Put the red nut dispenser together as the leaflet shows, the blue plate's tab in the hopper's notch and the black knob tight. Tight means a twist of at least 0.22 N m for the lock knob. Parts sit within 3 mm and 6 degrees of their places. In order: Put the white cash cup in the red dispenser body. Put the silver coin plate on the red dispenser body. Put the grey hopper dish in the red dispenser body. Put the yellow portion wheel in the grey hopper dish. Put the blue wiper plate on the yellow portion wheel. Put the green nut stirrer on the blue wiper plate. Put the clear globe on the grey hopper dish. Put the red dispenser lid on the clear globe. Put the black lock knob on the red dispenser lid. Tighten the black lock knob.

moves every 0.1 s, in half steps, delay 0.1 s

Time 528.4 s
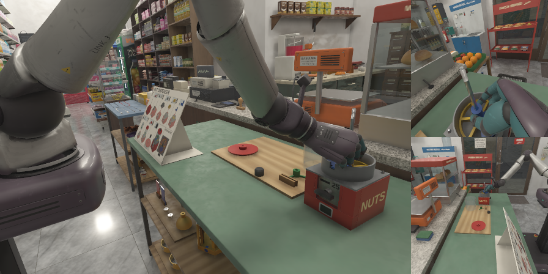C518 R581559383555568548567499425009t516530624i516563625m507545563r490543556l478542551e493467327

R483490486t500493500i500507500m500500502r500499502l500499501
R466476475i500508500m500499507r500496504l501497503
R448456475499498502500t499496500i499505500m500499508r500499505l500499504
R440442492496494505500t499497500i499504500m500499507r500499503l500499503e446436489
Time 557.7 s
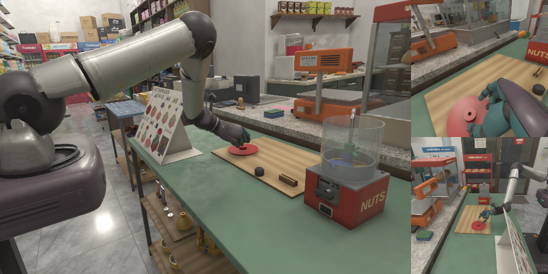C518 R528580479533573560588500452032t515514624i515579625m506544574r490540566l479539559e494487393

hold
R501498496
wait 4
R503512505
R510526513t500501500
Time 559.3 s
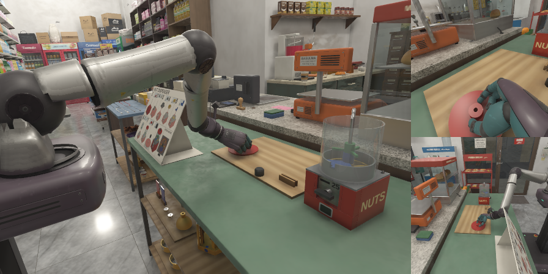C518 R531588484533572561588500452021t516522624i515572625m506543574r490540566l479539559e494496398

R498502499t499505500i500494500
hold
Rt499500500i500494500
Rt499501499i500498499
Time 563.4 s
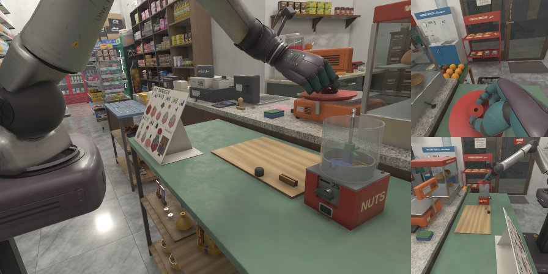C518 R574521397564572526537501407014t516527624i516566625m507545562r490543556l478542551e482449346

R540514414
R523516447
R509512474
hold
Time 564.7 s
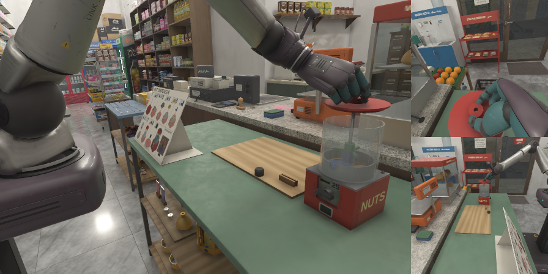C518 R581526383564572525536501407014t518527624i516566625m507545562r490543556l478542551e481450338

R498512499
R498512499
R497512500
R497510500
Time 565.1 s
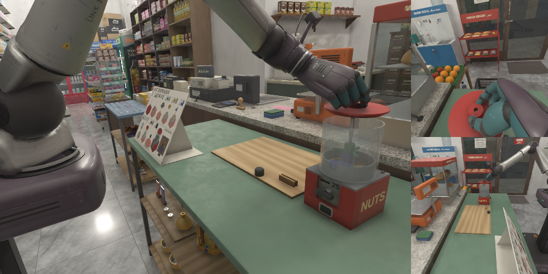C518 R581528383564572526536501407014t518527624i516565625m507545562r490543556l478542551e482451338

R497512500
R498512499
R498512499e513512497
R498512499
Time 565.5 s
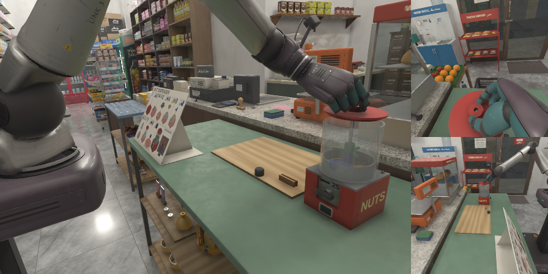C518 R581530383564572526536501407014t518527624i516565625m507545562r490543556l478542551e483452339

R498512499
R498512499
R498512499
R498514499
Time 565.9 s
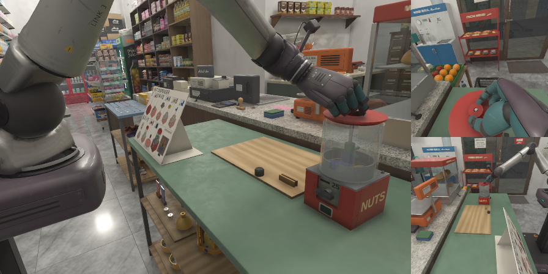C518 R580532383564572526536501407014t518527624i516565625m507545562r490543556l478542551e484453338

R498514499
R498512499
R498510499t501521494
hold
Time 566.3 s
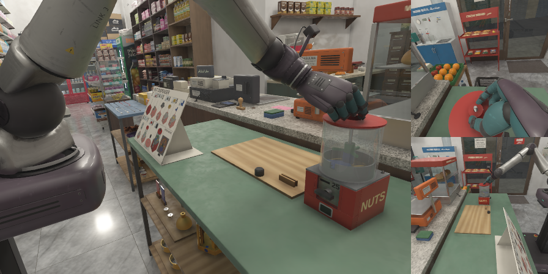C518 R580535383564572526536501407014t518526624i516565625m507545562r490543556l478542551e485454338

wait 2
Rt502517495i501484495
Rt500506499i500495499
R498498499t500499500i500501500
R496498499t501497500i501503500
R482490493t501495500i501505500
R466478488t500491500i500511500m500499505r500498504l500500503
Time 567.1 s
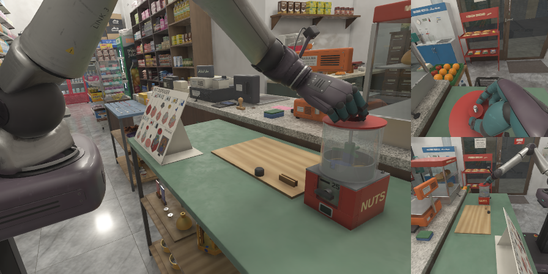C518 R580535383564572526536501407017t517524625i516567626m507545562r490543556l478542551e486454338

R451462480t499493500i499509500m500499506l500499503
R444452477t498496500i498505500m500500506r500498507l501498506
R447452479m500500506
R457458483t499501500m500500506r500500503l500500503
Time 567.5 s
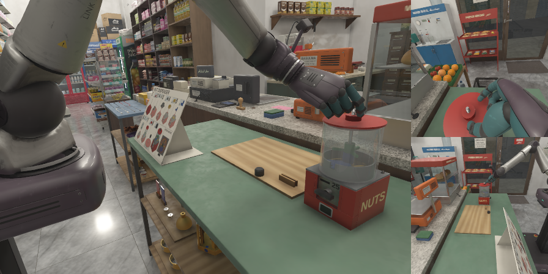C518 R574530381564572526536501407029t516517625i516577626m507544568r490541560l478540554e480449336

R472472490r500500502l500500502
Rr500500502l500500502
Rr500499503
Rr500500502
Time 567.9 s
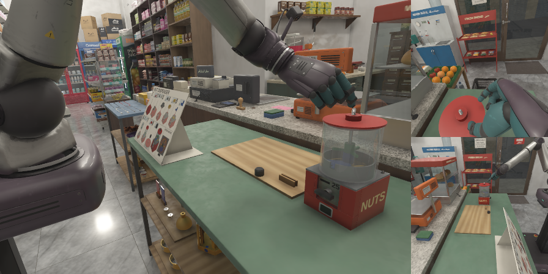C518 R569525379564572526536501407028t515517625i515576626m507544574r490541564l478540558e473444335

Rr500500501
Rl501499501
hold
hold
R497498500
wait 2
Rt500499500i500502500m500500501
Rt499493501i502509501m499500512
Rt499483501i504518501m498509532
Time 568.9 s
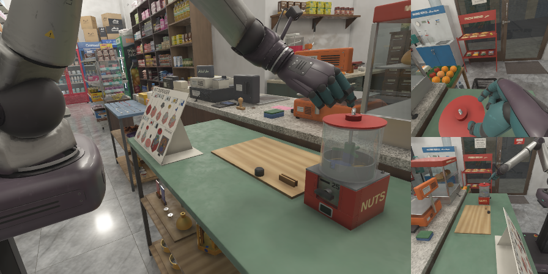C518 R569525379564572526536501407028t515517625i515577626m507544574r490541566l479539560e473444335

Rt500478500i507524499m499538547
Rt501478498i506517499m500560539
Rt501485497i505510498m501546520
Rt500492498i503505499m502527503
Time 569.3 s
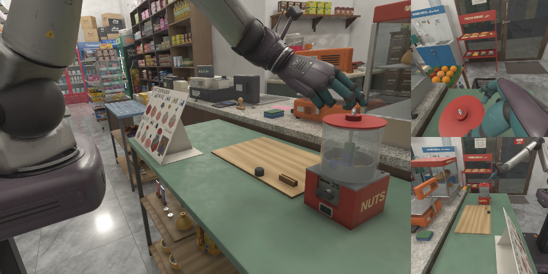C518 R569525379564572526536501407087t515493625i522602625m505587626r490541566l479539560e473444335

Rm501512499
hold
R492500504499498502500t500511501i500491500m500489499
R476502514495494506500i500488501m500488500
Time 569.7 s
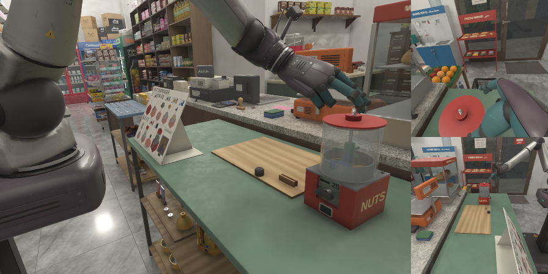C518 R569525379564572526536501407096t515488623i524605625m506606625r490541566l479539560e473444335

R456506528491486514500t500515501i500488500m500488500
R436510543486478520500t500512500i500489500m500488500
R421516554484472526500t500513500i500489500m500488500e483488504
R414518564481468529500t500513500i500488500m500488500e486490507
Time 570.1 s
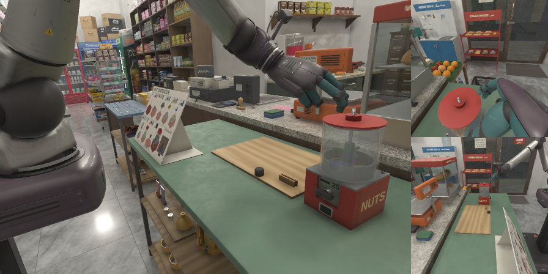C518 R562527384556578527543500410068t515505624i524588626m506588625r490541566l479539560e471442336

R415524568480468530500t500503500i500500499m500499500e495496509
R422530573480466530500t500509500i500497500m500497500r500500499l500501498e509504518
R431542578479466529500t500503500i500496500m500497500r500499500l500500499e526514524
R442552582477466528500i500495500e546528533
